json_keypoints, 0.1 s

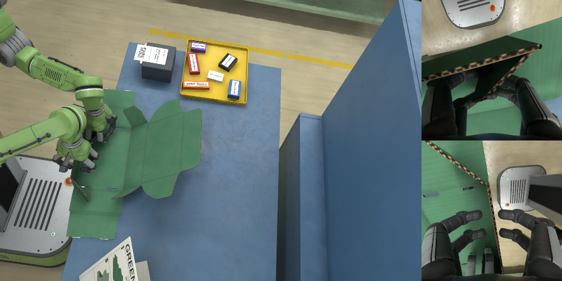R 319 -64 859, -3 0 -100, -100 5 3, 24, tips 18 -22 131, 18 18 131, -18 20 130, -18 -18 131. L 365 73 825, 9 -1 -100, 23 97 1, 0, tips 17 -9 132, 18 -23 133, -18 2 125, -18 15 133. Base. Camera 641 -627 2064, 6 52 -85, 99 11 13
{"right": {"points": [322.6, -63.9, 978.9, 340.5, -65.2, 858.2, 296.7, -63.2, 859.7], "thumb": [18.1, -22.0, 131.1], "index": [18.4, 17.9, 130.6], "middle": [-18.4, 20.2, 130.0], "ring": [-18.4, -18.3, 130.5]}, "left": {"points": [354.5, 74.5, 944.3, 367.2, 82.7, 824.8, 362.7, 63.2, 824.7], "thumb": [17.1, -8.9, 131.6], "index": [18.4, -22.8, 132.6], "middle": [-18.4, 2.5, 125.4], "ring": [-18.4, 14.9, 132.7]}, "base": [0.0, 0.0, 0.000]}

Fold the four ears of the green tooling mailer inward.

{"right": {"points": [335.1, -65.3, 976.2, 362.4, -65.6, 853.8, 289.2, -63.5, 859.4], "thumb": [18.1, -36.0, 136.1], "index": [18.4, 36.9, 136.6], "middle": [-18.4, 37.1, 136.0], "ring": [-18.4, -36.3, 136.5]}, "left": {"points": [353.9, 74.3, 942.6, 366.8, 83.0, 823.2, 362.4, 63.5, 823.0], "thumb": [18.2, -25.1, 113.2], "index": [18.4, -1.3, 126.0], "middle": [-18.4, 7.7, 121.9], "ring": [-18.4, 6.5, 128.7]}, "base": [0.1, 0.1, 0.000]}
